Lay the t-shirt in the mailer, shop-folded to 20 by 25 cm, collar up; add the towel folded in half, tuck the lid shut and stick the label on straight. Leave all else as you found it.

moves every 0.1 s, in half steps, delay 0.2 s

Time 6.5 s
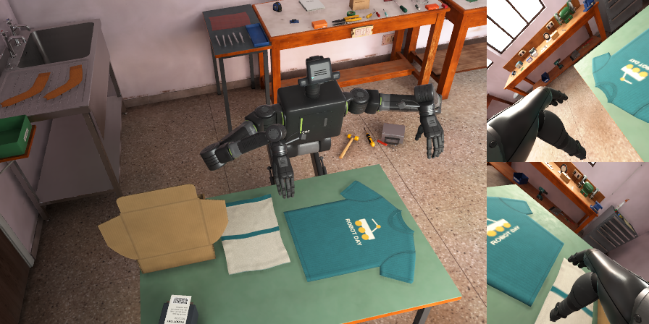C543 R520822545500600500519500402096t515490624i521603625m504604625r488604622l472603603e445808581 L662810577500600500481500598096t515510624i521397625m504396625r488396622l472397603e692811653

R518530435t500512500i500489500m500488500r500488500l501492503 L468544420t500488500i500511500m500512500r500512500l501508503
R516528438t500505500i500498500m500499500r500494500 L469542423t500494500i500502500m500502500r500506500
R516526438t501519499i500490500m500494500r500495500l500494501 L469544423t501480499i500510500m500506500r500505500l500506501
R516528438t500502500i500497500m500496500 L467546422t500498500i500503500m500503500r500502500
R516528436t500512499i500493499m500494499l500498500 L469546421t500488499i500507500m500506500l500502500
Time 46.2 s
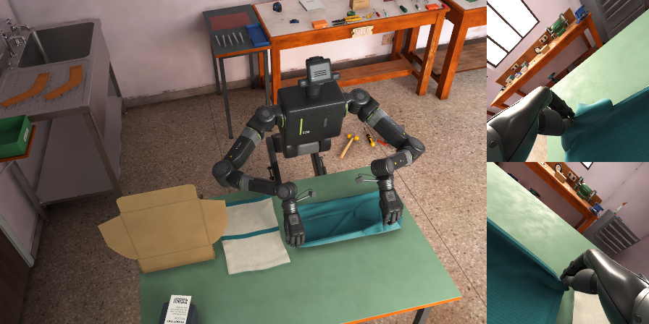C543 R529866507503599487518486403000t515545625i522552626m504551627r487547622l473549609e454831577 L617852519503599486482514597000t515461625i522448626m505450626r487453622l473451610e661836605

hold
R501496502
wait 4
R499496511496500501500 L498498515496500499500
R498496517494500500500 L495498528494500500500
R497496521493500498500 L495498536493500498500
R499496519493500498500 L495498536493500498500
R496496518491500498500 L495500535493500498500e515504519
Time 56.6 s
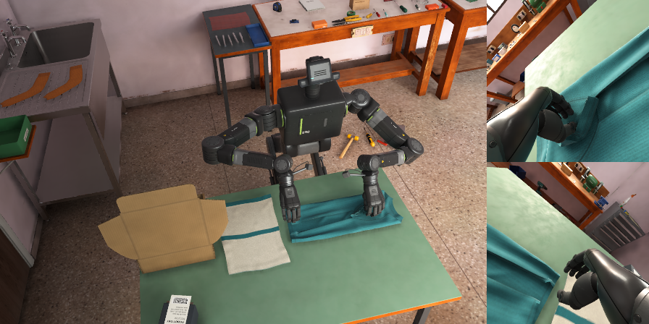C543 R525846529500600500518500402036t515521624i521572625m504572625r487573621l473574609e446798581 L606870550499600508482492598014t515467624i521439625m504438625r487438622l472436609e664845614

L495498536
L495498535
L495498535
L497496534
L501486533498500501500
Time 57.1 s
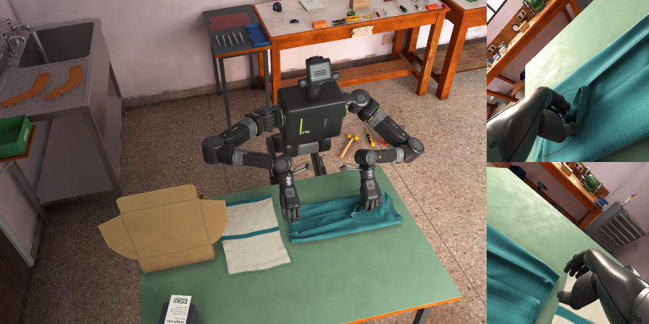C543 R525846529500600500518500402036t515521624i521572625m504572625r487573621l473574609e446798581 L605870558499600508482492598014t515467624i521439625m504438625r487438622l472436609e665846616

L508476529498500499500e514486507
L511470526496500499500
L513466524496500499500
L516462514496494499500
L521456503496490499500e514468492
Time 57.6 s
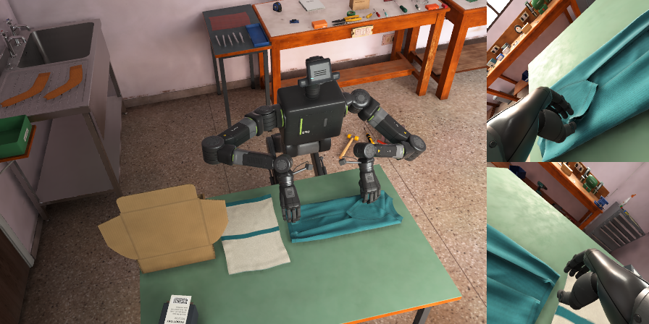C543 R525846529500600500518500402036t515521624i521572625m504572625r487573621l473574609e446798581 L606866565499600506482494598014t515467624i521439625m504438625r487438622l472436609e669844619

L525452493496488499500e520452489
L527452493495486497500e522444490
L529452492495486497500e521444492
L528456495496488499500e518448497
L518470497498492501500e512466499
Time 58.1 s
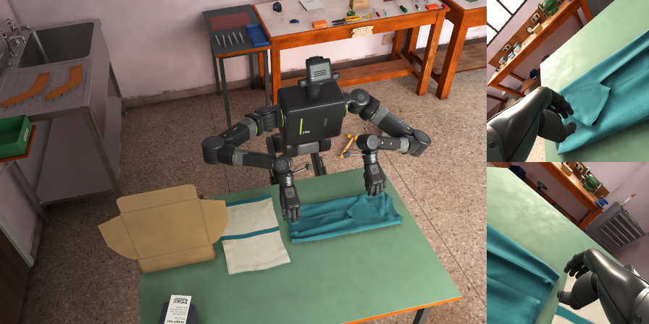C543 R525846529500600500518500402036t515521624i521572625m504572625r487573621l473574609e446798581 L611856565500600502474498597014t515467624i521439625m504438625r487438622l472436609e672836617

L506486500
hold
hold
R501492502 L500492500
R501478504e501498502 L501478502498500499500e490502503
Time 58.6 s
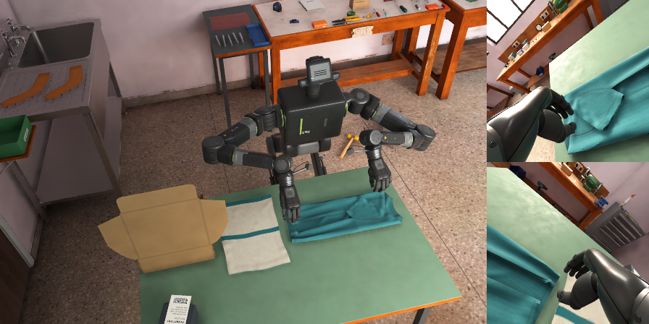C543 R525846529500600500518500402036t515521624i521572625m504572625r487573621l473574609e446798581 L614850564500600500468500595014t515467624i521439625m504438625r487438622l472436609e675829617

R501460504e502492506 L499460502e482496509
R499444504e504480507 L499446504e478484512
R499438502e506474507 L499440504e480476510
R500444500e506472507 L501444502e482472509
R502450499e506468507 L500450500e484470510
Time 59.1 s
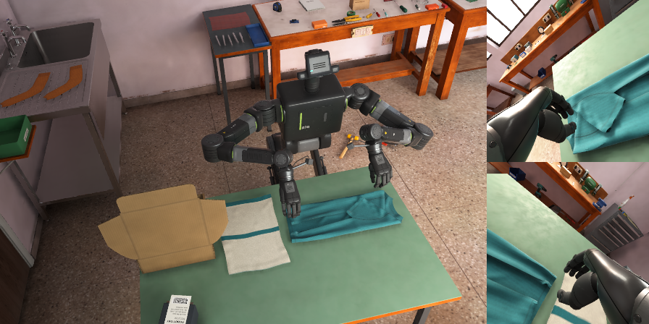C543 R525836529500600500518500402036t515521624i521572625m504572625r487573621l473574609e446794582 L614840564501600499468501595014t515467624i521439625m504438625r487438622l472436609e671826618

R501454502e504466507 L500456500e487470512
R501454502e504468507 L501454502e484472510
R501454502e506470507 L501454502e484474510
R500460500e505472505 L501460502e482478511
R500472500e505478505 L500472500e481486515
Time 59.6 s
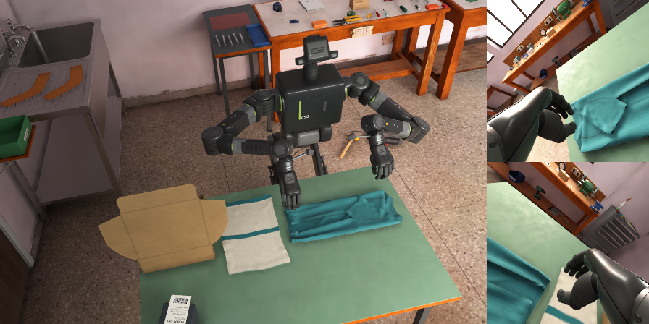C543 R525825529500600500518500402036t515521624i521572625m504572625r487573621l473574609e447788583 L614830564501600499468501595014t515467624i521439625m504438625r487438622l472436609e668820620

Re503492503 Le482500511
L501498502
hold
R501496502500500500500 L501496502500500500500
L501494502
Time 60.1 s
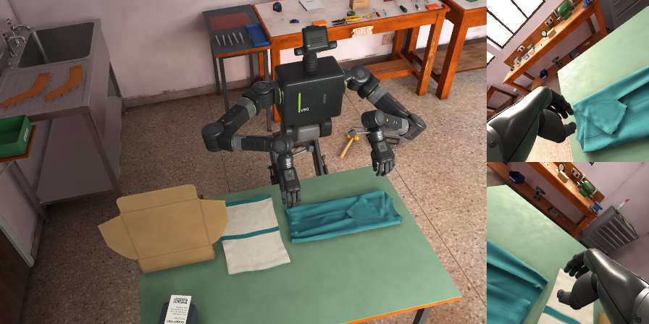C543 R525821529500600500518500402036t515521624i521572625m504572625r487573621l473574609e448784584 L614826564501600500468501595014t515467624i521439625m504438625r487438622l472436609e664818623

R501496504
B500500503
B500499512
B499498526
B498496540
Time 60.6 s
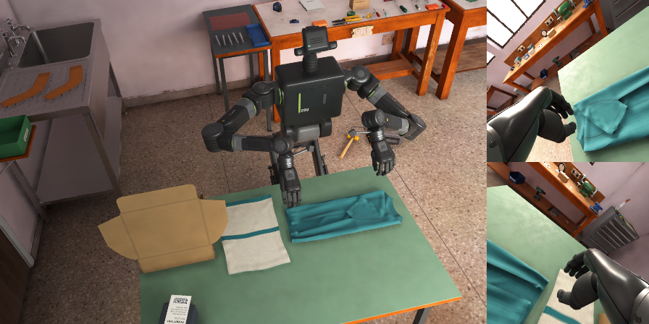C543 R526821529500600500519500402036t515521624i521572625m504572625r487573621l473574609e449784584 L615825564501600500468500595014t515467624i521439625m504438625r487438622l472436609e664818623

B498495552
B498495561
B498494569
B497493574
B497493576
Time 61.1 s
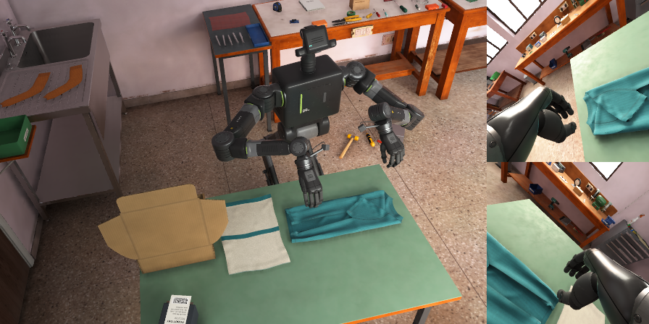C543 R548821526500600500536500407036t515521624i521572625m504572625r487573621l473574609e460784569 L629825577501600500452500588014t515467624i521439625m504438625r487438622l472436609e667818641

B497493578
B498494575
B498494569
B498495561
B498495551
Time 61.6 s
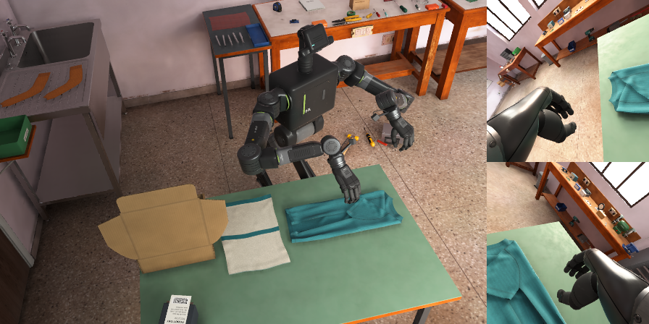C543 R585821531500600500562500421036t515521624i521572625m504572625r487573621l473574609e491784545 L648825604501600500428500569014t515467624i521439625m504438625r487438622l472436609e664818679

B499496539
B499498526
B499499513
hold
hold
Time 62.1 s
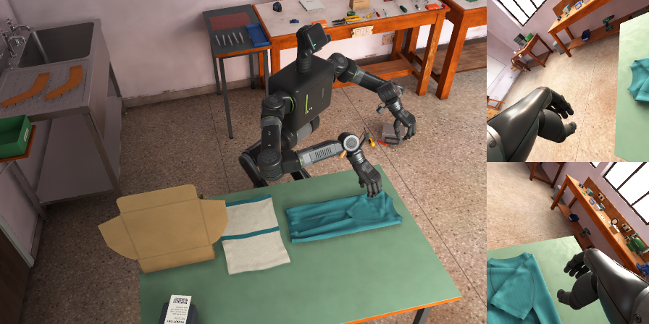C543 R600821537500600500571500430036t515521624i521572625m504572625r487573621l473574609e505784538 L653825617501600500420500560014t515467624i521439625m504438625r487438622l472436609e660818693

hold
hold
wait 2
R499498504
R500500506504500499500
R501502512508498498500
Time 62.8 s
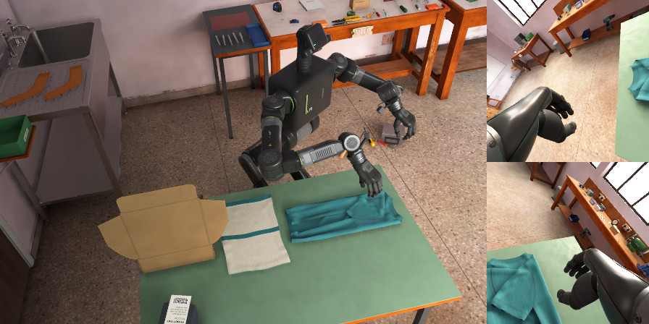C543 R600821537500600500571500430036t515521624i521572625m504572625r487573621l473574609e505784538 L653825617501600500420500560014t515467624i521439625m504438625r487438622l472436609e660818693

R503504520512496497500
R505506528515496496500
R507508535521496494500e498500501
R509508541527496493500e492498500
R509506547533496491500e492498500
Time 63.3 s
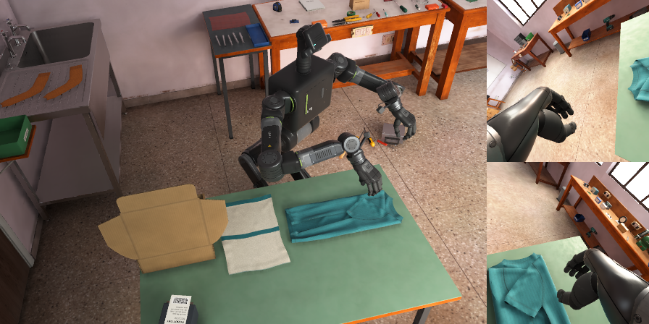C543 R601823542502599511573506432036t515521624i521572625m504572625r488573621l473574609e505785538 L653825617501600500420500560014t515467624i521439625m504438625r487438622l472436609e660818693

R510504553538496488500e488506501
R512498561542496487500e490506501
R515492564546498486500e490504501
R515486564552500484500e488502501
R515476564557504483500e490506503
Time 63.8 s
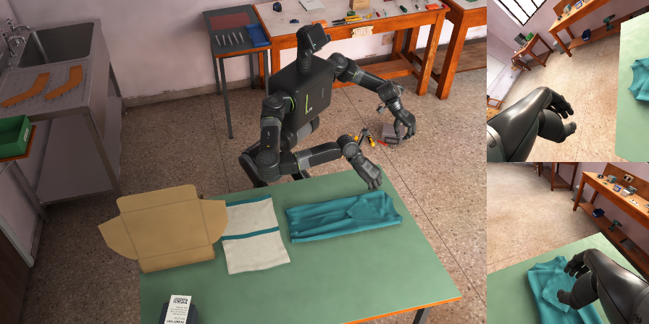C543 R605824557511590543577520439036t515521624i521572625m504572625r488573621l473574609e502785539 L653825617501600500420500560014t515467624i521439625m504438625r487438622l472436609e660818693

R517464562561506481500e484508502
R519454557563510481500e486508502
R523444546567514480500e486506502
R524436535571520481500e484508502
R524426519575524480500e480506503
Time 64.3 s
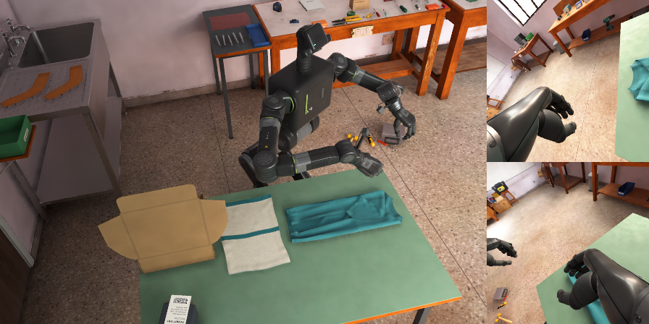C543 R610814573527554580578537449036t515521624i521572625m504572625r488573621l473574609e499787539 L653825617501600500420500560014t515467624i521439625m504438625r487438622l472436609e660818693

R525422500576530482500e485510504
R525422477576534482500e485510504
R524426456579540485500e485508504
R522434434581544486500e478504504
R518446412582548490500e483506505
